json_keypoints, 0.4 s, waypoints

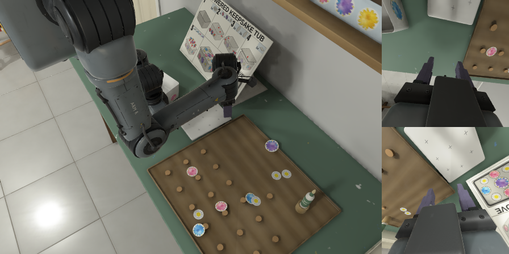R 417 -197 102, 11 -3 -99, 52 85 3, 58. L 179 -113 112, 2 -3 -100, -8 -100 2, 56. Base. Camera -90 -682 923, 34 48 -81, 80 -60 -1
{"right": {"points": [404.0, -193.4, 221.0, 396.4, -230.6, 100.7, 436.9, -164.2, 102.8]}, "left": {"points": [175.9, -110.1, 231.5, 175.6, -150.9, 112.5, 182.1, -75.4, 110.7]}, "base": [0.0, 0.0, 0.000]}

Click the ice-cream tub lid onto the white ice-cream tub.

{"right": {"points": [439.9, -137.1, 182.7, 436.5, -176.2, 62.8, 444.9, -98.9, 62.6]}, "left": {"points": [201.7, -112.3, 180.2, 199.0, -150.6, 60.4, 205.4, -75.1, 60.1]}}
